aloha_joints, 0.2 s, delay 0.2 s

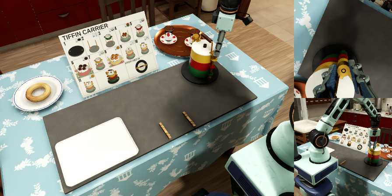R joints 21 34 5 97 -4 49 -57, 524 -155 206, 1 0 -100, -67 74 0, 26. Torso joints 392. Base. Camera -47 483 829, 58 -29 -76, -47 -88 -2
[0.367, 0.591, 0.084, 1.692, -0.062, 0.856, -0.996, 0.19, 0.392, 0.000, 0.000, 0.000]

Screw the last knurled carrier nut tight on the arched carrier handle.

[0.197, 0.587, -0.135, 1.703, 0.105, 0.851, -0.174, 0.15, 0.392, 0.000, 0.000, 0.000]
